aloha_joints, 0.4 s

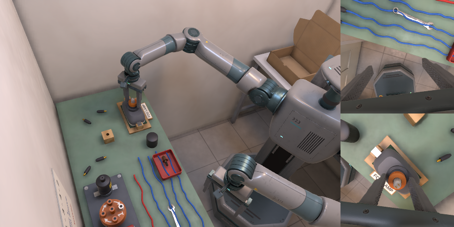R joints -2 102 1 82 102 -91 160, 439 -735 111, 0 0 -100, 22 -98 0, 58. L joints 104 0 -87 77 103 -96 78, 589 -118 164, 0 0 -100, 0 -100 0, 128. Torso joints 558. Base. Camera 1034 -97 1096, -53 -36 -77, -64 76 9
[1.819, -0.005, -1.510, 1.337, 1.799, -1.682, 1.364, 1.00, -0.042, 1.784, 0.025, 1.437, 1.783, -1.583, 2.798, 0.45, 0.558, 0.000, 0.000, 0.000]

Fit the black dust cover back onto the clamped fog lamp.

[1.819, -0.004, -1.510, 1.338, 1.799, -1.682, 1.364, 1.00, -0.048, 1.809, 0.044, 1.426, 1.805, -1.600, 2.795, 0.45, 0.558, 0.000, 0.000, 0.000]
